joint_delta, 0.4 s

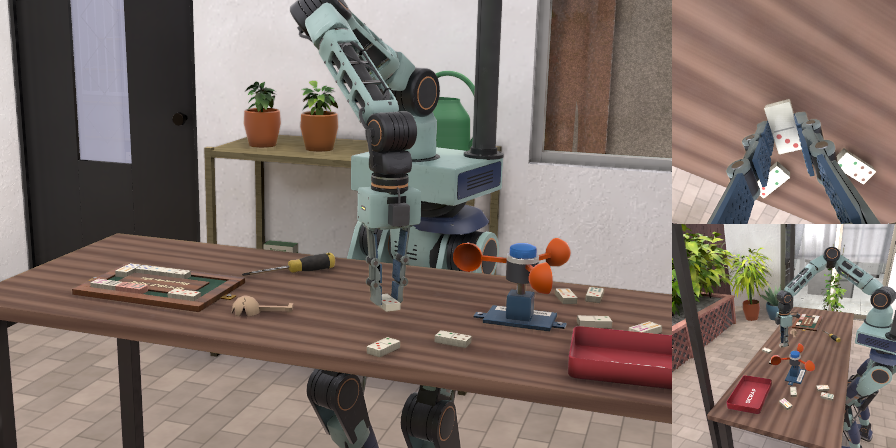R joints 5 57 50 95 -53 55 9, 491 258 70, 0 -1 -100, -85 53 -1, 27. Torso joints 386. Base. Camera 1825 1140 590, -78 -58 -24, -60 80 0

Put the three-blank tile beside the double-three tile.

R615455484549536472493473 B500500500
